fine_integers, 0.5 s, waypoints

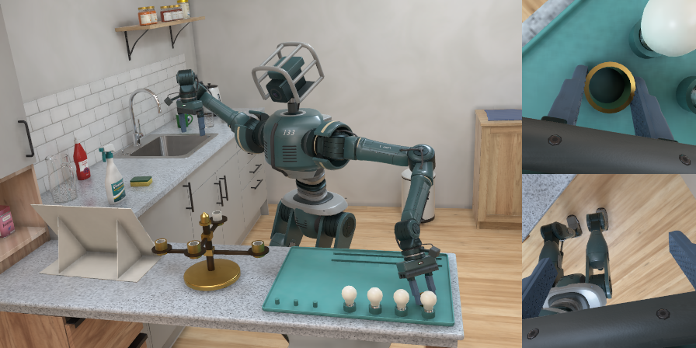R 330 -261 437, 0 0 -100, 0 -100 0, 110. L 261 714 21, 19 42 -89, 91 -41 0, 41. Base. Camera 1530 1430 920, -64 -70 -32, -72 69 -9
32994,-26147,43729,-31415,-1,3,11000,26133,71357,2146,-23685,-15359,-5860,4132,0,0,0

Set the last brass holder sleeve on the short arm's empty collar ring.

33022,-26147,43713,-31414,1,2,11000,29181,60256,11945,-25770,-12651,-6373,3174,6,-4,-2
